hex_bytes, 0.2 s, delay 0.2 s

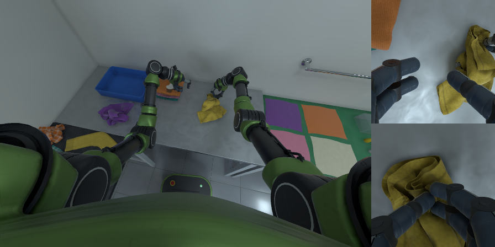R 222 746 622, -10 99 1, 94 10 -32, 0, tips 0 -7 146, 12 5 148, -12 3 148. L -8 622 587, 40 89 20, 91 -40 -4, 30, tips 0 24 145, 12 -23 146, -12 -23 147. Base. Head 5 62. Camera 784, 0 88 47, 100 0 0

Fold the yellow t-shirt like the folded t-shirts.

81D86275E800800800FFF800800800800800800800800800800800800800800800C44800800800800800800800800800800800800800800
